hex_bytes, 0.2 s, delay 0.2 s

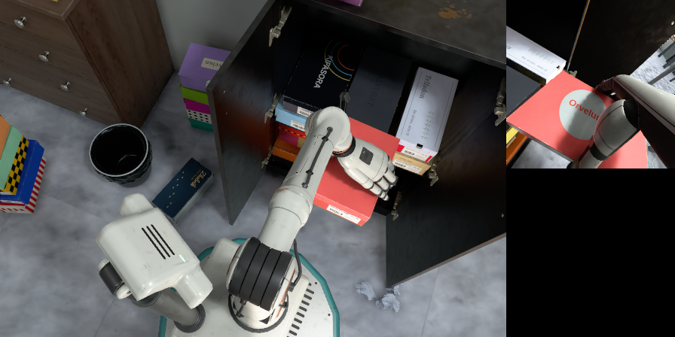R 305 1151 484, 0 99 15, 92 6 -38, 136, tips 22 -27 168, 30 158 171, 6 152 178, -17 151 173, -39 159 137. Base. Camera 1871, 0 92 38, 100 0 0

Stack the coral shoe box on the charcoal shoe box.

7F676C7278017F77C8000800800800800800800800800800800800800800800800800800800
